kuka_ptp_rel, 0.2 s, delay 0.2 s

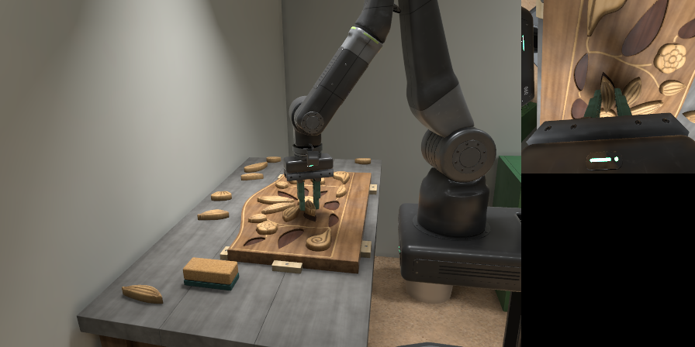R joints -17 26 117 0 37 -96, 385 33 859, 0 0 -100, 92 39 0, 24. Torso joints 412. Base. Camera 213 954 1259, 29 -90 -32, -96 -28 -7

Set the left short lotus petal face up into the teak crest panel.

PTP_REL {A1 -0.08, A2 0.92, A3 0.38, A4 0.00, A5 -1.30, A6 0.08}
GRIP(14.4)
